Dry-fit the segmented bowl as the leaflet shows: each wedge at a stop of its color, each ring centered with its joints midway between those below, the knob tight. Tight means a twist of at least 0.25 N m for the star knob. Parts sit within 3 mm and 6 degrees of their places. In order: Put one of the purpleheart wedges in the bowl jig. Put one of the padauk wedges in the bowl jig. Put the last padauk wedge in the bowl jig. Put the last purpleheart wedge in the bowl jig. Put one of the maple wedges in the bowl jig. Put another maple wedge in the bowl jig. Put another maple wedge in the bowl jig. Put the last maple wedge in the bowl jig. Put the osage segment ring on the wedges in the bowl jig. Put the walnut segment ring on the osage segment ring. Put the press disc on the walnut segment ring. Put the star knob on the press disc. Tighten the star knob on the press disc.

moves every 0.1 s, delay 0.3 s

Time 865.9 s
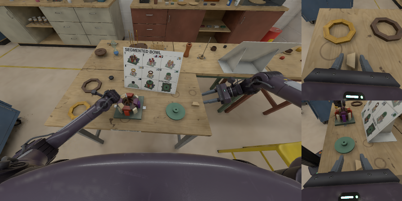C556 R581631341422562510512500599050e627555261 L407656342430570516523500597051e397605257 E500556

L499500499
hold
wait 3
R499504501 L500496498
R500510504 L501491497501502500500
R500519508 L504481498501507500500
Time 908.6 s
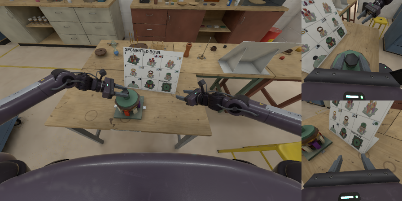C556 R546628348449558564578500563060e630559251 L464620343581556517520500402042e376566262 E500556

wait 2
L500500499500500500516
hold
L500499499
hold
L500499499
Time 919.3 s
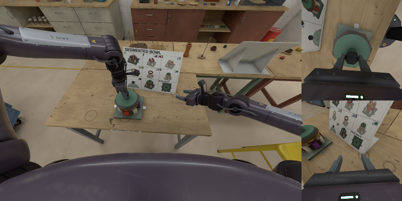C556 R546628347449558564578500563060e629559251 L461623342500600500491500400043e411522296 E500556

L499499499500529500500
L499499499501516500500
hold
hold
L499499499500501500511
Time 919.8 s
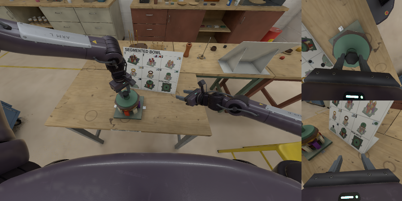C556 R546628347449558564578500563060e629559251 L461623342500600500432500427043e413518295 E500556

hold
hold
L499499499500499500500
L499500499500489500500
L499500499500476500500
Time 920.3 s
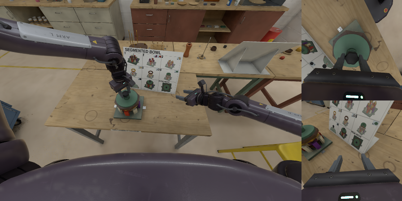C556 R546628347449558564578500563060e629559251 L461623342500600500431500428051e413518295 E500556

L499500499500462500500
L499499499501451500500
L499500499501447500500
L499500498500446499500
L499499498500446499500
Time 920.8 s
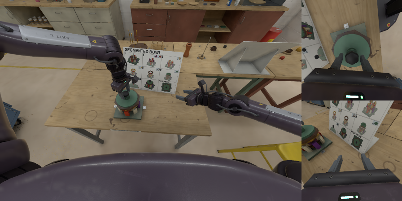C556 R546628347449558564578500563060e629559251 L461623342499600500478500402054e411522296 E500556

L499499499500446500500
L499500499500445500500
L499500499500445500500e498509502
L499499499500446500500
L500499499500446500500e503500502
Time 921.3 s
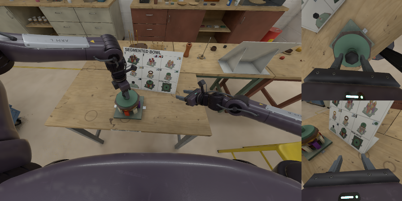C556 R546628347449558564578500563060e629559251 L461623342500600500573500432054e407529297 E500556

L499500499500446500500
L500499499500446500500e503498501
L499500498500446500500e503498501
L499499499500446500500
L499500498500445500500e502501501
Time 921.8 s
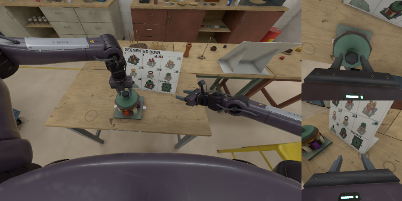C556 R546628347449558564578500563060e629559251 L461623342500600500596500528054e407530297 E500556

L499500499500445500500
L500499499500446500500e503497501
L499499499500446500500
L499499499500446500500e503498501
L499500498500446500500e503498501
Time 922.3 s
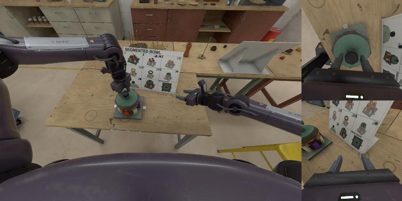C556 R546628347449558564578500563060e630558251 L461623342500600500525500597054e407530297 E500556

L499499499500446500500
L499500499500445500500e501501501
L499500499500445500500
L500498499500448500479e500503501
L499499498500457500500e502496500
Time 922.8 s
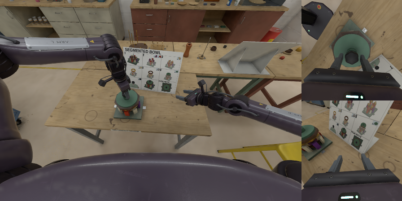C556 R546628347449558564578500563060e629559251 L461623342500600500429500570054e407530297 E500556

L499499499500470500500
L499500499500484500500
L499500499500496500500
L499499499500510500500
L499499499500523500500e504493500
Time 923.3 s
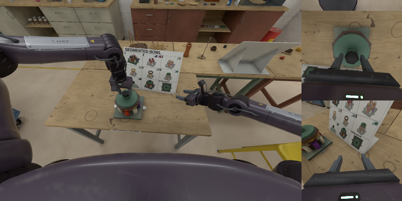C556 R546628347449558564578500563060e629559251 L461623342499600500400499509054e407530297 E500556

L499500498500536500500
L499500498500546500500
L499500498500550500500
L499500498500551500500
L499500499500551500500
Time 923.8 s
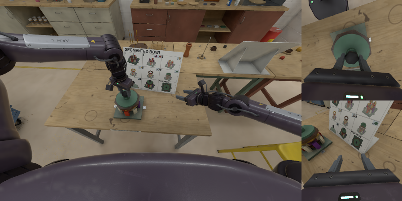C556 R546628347449558564578500563060e629559251 L461623342499600500418500557043e408527296 E500556

L499500499500551500500
L499500499500551500500e507489499
L499500499500551500500
L499500499500551500500e502502502
L499500499500551500500
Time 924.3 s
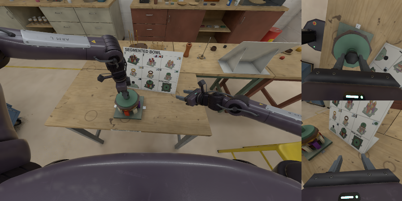C556 R546628347449558564578500563060e629559251 L461623342500600500501500600043e410523296 E500556

L499500499500551500500e501502502
L499500499500552500500
L499500499500552500500e503500501
L499500499500551500500e501502501
L499500500500551500500e502502502
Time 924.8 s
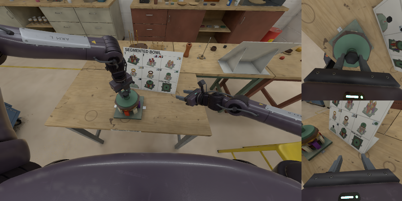C556 R546628347449558564578500563060e629559251 L461624342500600500583500555043e411522296 E500556

L499500500500551500500e501503502
L499500500500551500500
L499500500500551500500e502502502
L499500500500551500500
L500500499501551500500e501503502
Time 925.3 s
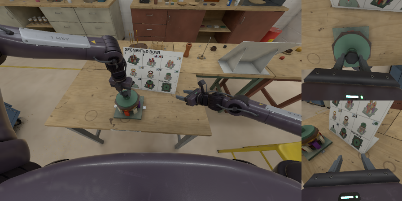C556 R546628348449558564578500563060e629559252 L461623342500600500593500462043e411522296 E500556

L500500499501551500500
L500500499500551500500e502501501
L500500499500552500500e502503502
L500500499500552500500e500503502
L500500499500551500500
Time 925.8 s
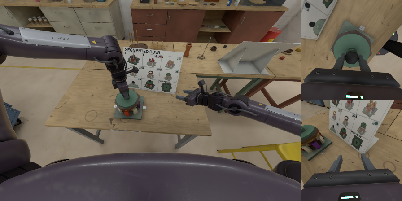C556 R546628347449558564578500563060e630559251 L461623342500600500521500402043e411522296 E500556

L500500499500549500500
L500500499500541500500
L500499499500529500500
L500499499500515500500
L500499498500505500500
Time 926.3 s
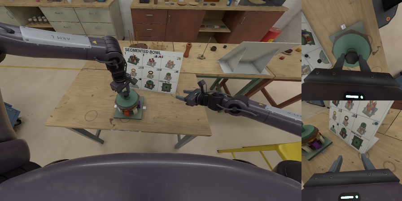C556 R546628347449558564578500563060e629559251 L461624342499600500435500424043e412520296 E500556

hold
hold
L500499498500501500511
L500499498500502500500
hold
L500499498500498500500
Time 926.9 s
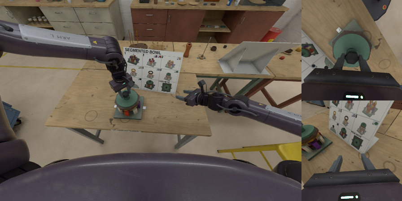C556 R546628347449558564578500563060e630559251 L461624342499600500425500434043e413519295 E500556

L499500499500489500500
L498500500500478500500
L498500500500464500500
L499499499501454500500
L499500498501450500500
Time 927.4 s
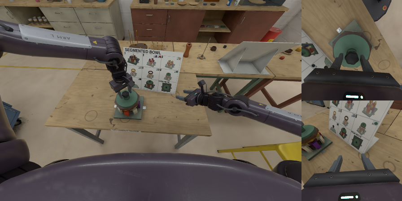C556 R546628347449558564578500563060e629559251 L461624342499600500432499426054e412521296 E500556

L499500499500449499500
L499500499500449499500
L499499499500450500500
L499499499500450500500
L499500499500449500500
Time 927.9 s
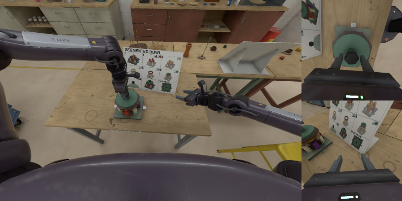C556 R546628347449558564578500563060e629559251 L461624342500600500514500401054e408527297 E500556

L499500499500449500500e501502501
L499499499500450500500e504497501
L500499498500450500500
L500499498500449500500e502500501
L499500499500449500500
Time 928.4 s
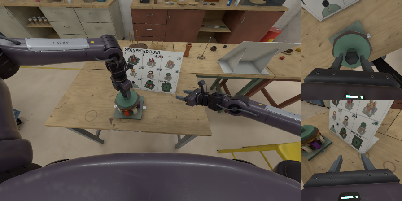C556 R546628347449558564578500563060e630559251 L461624342500600500590500455054e407530297 E500556

L499499499501449500500e501501501
L499500499500449500500e503497501
L499499499500450500500
L500499499500450500500e503501502
L499500499500449500500e503498501
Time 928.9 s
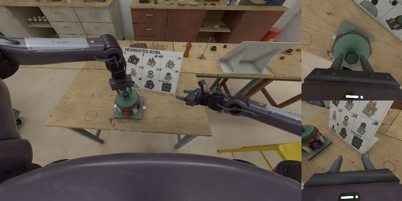C556 R546628347449558564578500563060e629559251 L461624342500600500587500549054e407530297 E500556

L499499499500449500500
L499499498500449500500e502500501
L499500499500449500500
L499499499500449500500e502502502
L499500499500449500500e502498501
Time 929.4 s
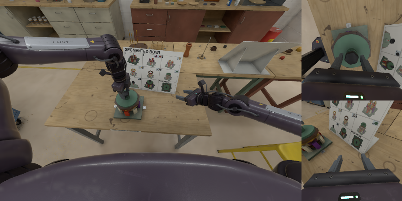C556 R546628347449558564578500563060e629559251 L461623342500600500509500600054e407530297 E500556

L499499499500450500500
L499499498500450500500e502498500
L499500499500451500479e502497500
L500499499500460500500
L499500499500471500500
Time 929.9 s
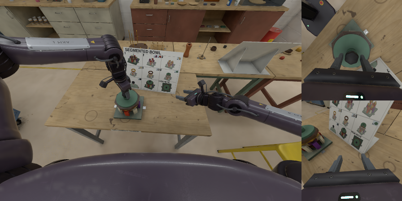C556 R546628347449558564578500563060e629559251 L461624342500600500423500564054e407530297 E500556

L499500499501485500500
L499500499501497500500
L499499498500511499500
L499499498500524500500e503494500
L499499498500538500500
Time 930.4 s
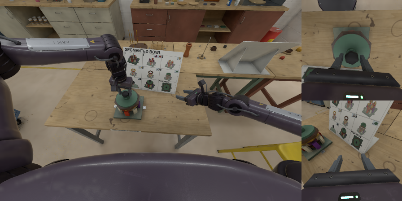C556 R546628347449558564578500563060e629559251 L461624342499600500401499515042e407532297 E500556

L499499498500550500500
L499499498500554500500e507489500
L499499499499554500500
L499499499500554500500
L499499499500554500500e508489500
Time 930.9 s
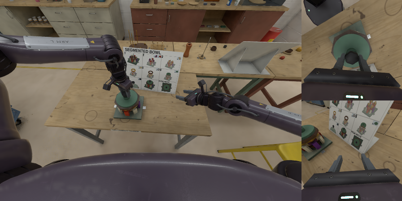C556 R546628347449558564578500563060e629559251 L461624342500600500430499572042e408527296 E500556

L499499499500555500500
L499499499500555500500e504497501
L499499499500554500500
L499499499500554500500e503502502
L499499499500555500500
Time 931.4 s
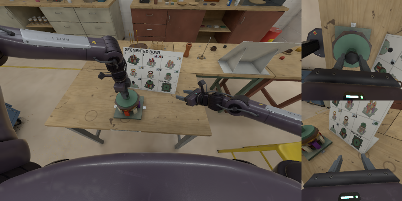C556 R546628347449558564578500563060e629559251 L461624342500600500526500596042e410523296 E500556

L499499499500554500500e501503502
L499499499500554500500
L499499499500555500500e502502502
L499499499500555500500
L499499500500554500500e502502502
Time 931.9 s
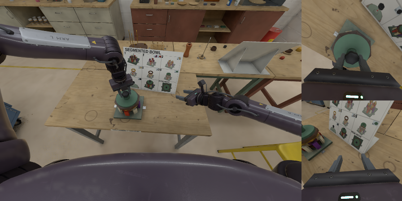C556 R546628347449558564578500563060e629559251 L461624342500600500596500527042e410522296 E500556

L499499500501554500500
L499499499501555500500e502501501
L500499499500555500500
L500499499500554500500e502503502
L500499499500554500500
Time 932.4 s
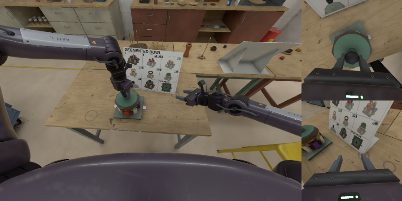C556 R546628347449558564578500563060e629559251 L461624342500600500572500431042e411522296 E500556

L500499499501554500500e502502502
L500499499500555500500
L500499499500553500500
L500499499500543500500
L500499499500530500500
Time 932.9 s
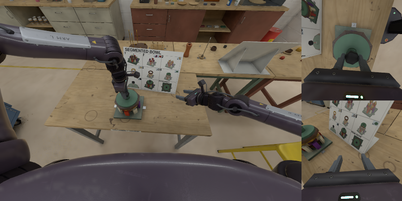C556 R546628347449558564578500563060e630559251 L461624342500600500477500403042e411522296 E500556

L500499499500516500500
hold
L500499499500501500500
hold
hold
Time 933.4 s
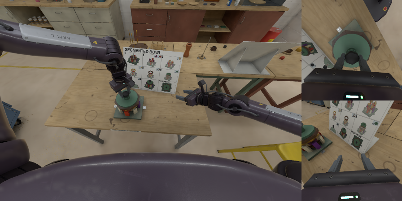C556 R546628347449558564578500563060e630559251 L461624342500600500427500432042e413519295 E500556

L500499499500501500512
hold
L500499499500501500500
L500499499500499500500
L499499498500489500500
